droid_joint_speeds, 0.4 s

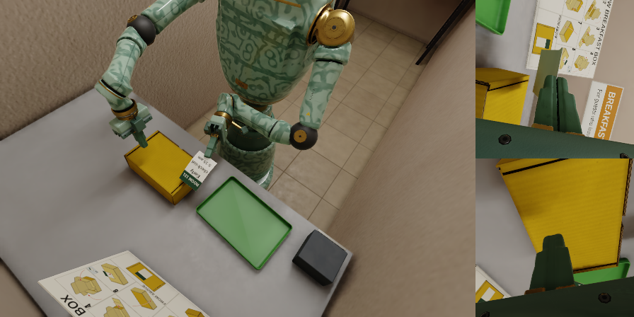R joints 73 14 -64 61 104 -103 -17, 583 -72 162, 1 26 -97, -100 0 -1, 0. L joints 47 21 -92 107 17 -139 57, 472 112 153, 92 35 -19, 20 0 98, 0. Torso joints 361. Base. Camera 833 430 876, -48 -27 -84, -61 79 9

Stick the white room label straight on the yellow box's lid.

[0.00, 0.00, 0.00, 0.00, 0.00, 0.00, 0.00, 1.00, 0.08, -0.75, 0.02, -0.78, 0.04, 0.08, -0.06, 1.00, 0.000, 0.000, 0.000, 0.000]
